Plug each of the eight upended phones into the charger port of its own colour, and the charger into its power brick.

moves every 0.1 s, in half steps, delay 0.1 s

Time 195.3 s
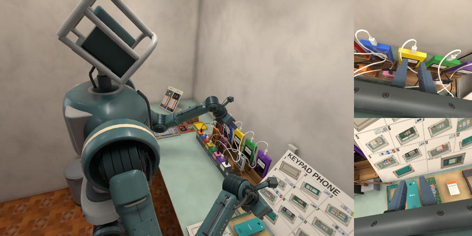C530 R579645357567571522531500405026e494635294 L580634468566571523532500405022e479632469

L509504505
hold
L500500500
hold
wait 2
L505508504
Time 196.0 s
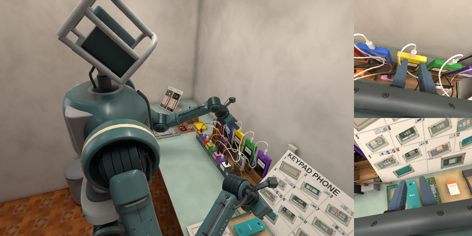C530 R579645357567571522531500405026e494635294 L581635468567571522532500405022e479631469

L513516506
L517522506498498499500
L519524506
L519518506
L517510506
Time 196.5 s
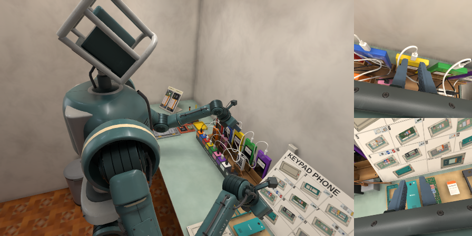C530 R579645357567571522531500405026e494635294 L585640470567571522533499405022e480631468

L513504504
L511504504
hold
hold
L500500500500500500478
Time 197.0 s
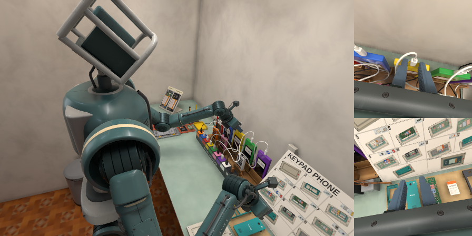C530 R579645357567571522531500405026e494635294 L588641471567571522533499405022e482630468

hold
hold
hold
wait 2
L497514501501500504500
L493528502501500509500
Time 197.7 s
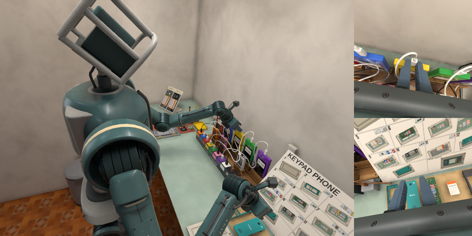C530 R579645357567571522531500405026e494635294 L588641471567571522533499405011e482630468

L489542501500498513500
L489552503497498516500
L491556503
L492550504
L499528504499500508500
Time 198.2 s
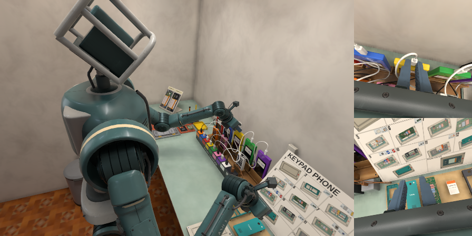C530 R579645357567570522531500405026e494635294 L588641471566571523533500406011e482630468

L503508503502500501500
L505502504503500499500
hold
L499502502500500500500
hold
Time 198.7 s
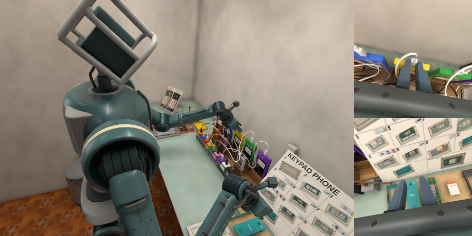C530 R579645357567571522531500405026e494635294 L588641471567571523533500405011e482630468

L499502502500500500515
hold
hold
hold
L499496497
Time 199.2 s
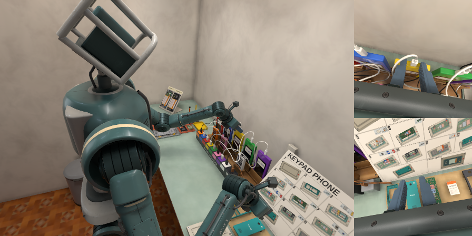C530 R579645357567571522531500405026e494635294 L588642471567571523533500405026e482630468

L491486495
L477474492e492502510
L454458487e482508515
L430450481
L408464480
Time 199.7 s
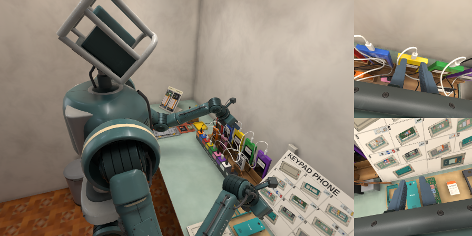C530 R579645357567571522531500405026e494635294 L578633468567570523533500405026e478632470

L392484481
L387494484
L387500490
L401512513
L417524540499502502500
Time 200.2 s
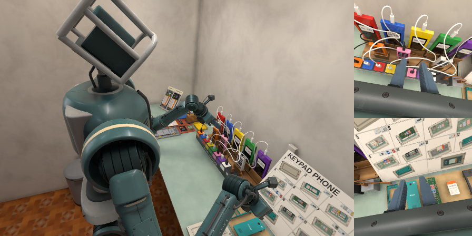C530 R579645357567571522531500405026e494635294 L549631466567570523533500406026e459642474

L439536570
L453542592
L459542598
L463540591
L473530569
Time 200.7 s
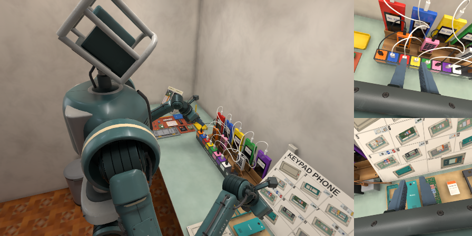C530 R579645357567571522531500405026e494635294 L536642489567571522531500405026e435642485

L484518543
L493510521
hold
hold
hold
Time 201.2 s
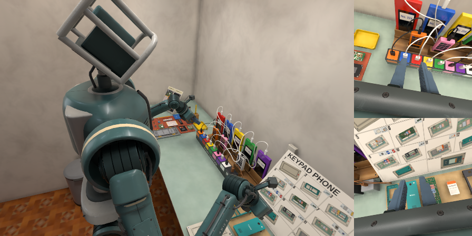C530 R579645357567571522531500405026e494635294 L533645495567571523532500405026e430641487

hold
hold
hold
hold
hold
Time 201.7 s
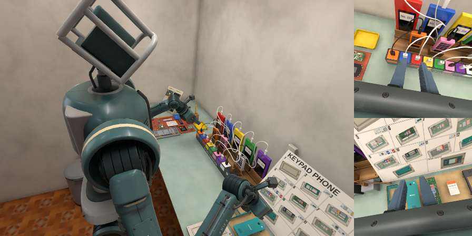C530 R579645357567571522531500405026e494635294 L533645495567571523532500405026e430641487

hold
